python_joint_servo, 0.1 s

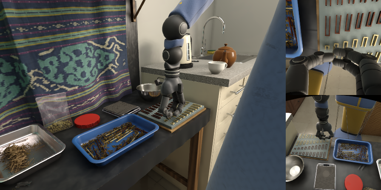R joints 124 21 -137 130 -46 5 -98, 565 -105 49, 0 0 -100, 27 -96 0, 0, tips 0 -10 159, 15 9 161, -15 9 161. Torso joints 566. Base. Camera 49 311 385, 83 -45 -34, -49 -87 -4
arm.servo_j([2.157, 0.365, -2.399, 2.268, -0.796, 0.088, -1.709])
arm.gripper.move(0.000)
arm.move_thumb(0.000, -0.010, 0.159)
arm.move_index(0.015, 0.009, 0.161)
arm.move_middle(-0.015, 0.009, 0.161)
torso.move(0.566)
base.move(0.000, 0.000, 0.000)

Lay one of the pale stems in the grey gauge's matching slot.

arm.servo_j([2.099, 0.405, -2.362, 2.263, -0.852, 0.053, -1.728])
arm.move_thumb(0.000, -0.007, 0.158)
arm.move_index(0.015, 0.006, 0.159)
arm.move_middle(-0.015, 0.006, 0.159)
torso.move(0.567)
